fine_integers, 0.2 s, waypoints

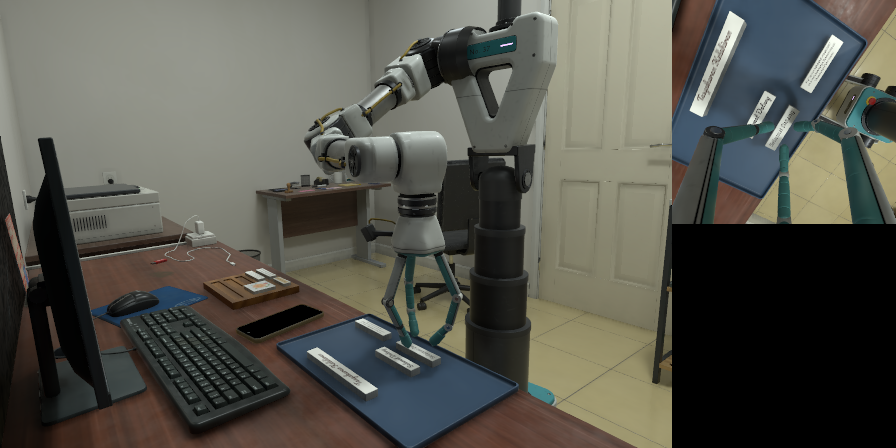R 484 112 38, 0 0 -100, -99 13 0, 34, tips 0 -24 199, 20 12 199, -21 12 199. Base. Camera 1016 524 355, -65 -74 -18, -74 67 -5
48370,11244,3789,-20752,23572,-61,3441,0,-2380,19947,1996,1170,19934,-2061,1206,19929,0,0,0

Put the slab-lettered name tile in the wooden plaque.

48313,11365,3095,-20699,23619,-51,3696,0,-2480,19948,2196,1270,19934,-2077,1204,19926,-3,-10,-1
